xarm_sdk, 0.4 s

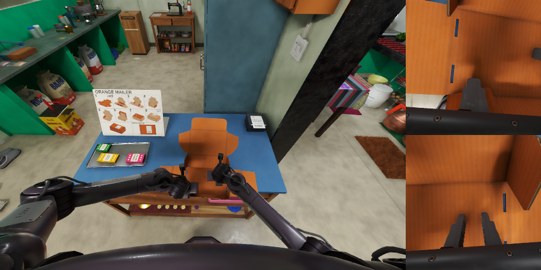R 463 -76 817, 31 0 -95, -1 -100 0, 25. L 406 62 826, 33 -15 -93, -6 -99 14, 0. Base. Head 0 50. Camera 130 0 1578, 64 0 -77, 0 -100 0
right.set_servo_cartesian([462.9, -76.2, 817.2, 180.0, -18.4, -0.5])
right.set_gripper_position(193)
left.set_servo_cartesian([406.1, 61.9, 825.6, 171.7, -19.6, -0.7])
left.set_gripper_position(0)
base.move(0.0, 0.0, 0.0)
head.move(-0.1, 50.0)

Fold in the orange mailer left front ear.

right.set_servo_cartesian([463.3, -77.1, 810.6, 179.9, -18.2, -0.4])
left.set_servo_cartesian([410.9, 53.3, 826.8, 172.1, -19.8, -0.8])
left.set_gripper_position(2)
base.move(-0.1, 0.0, 0.0)
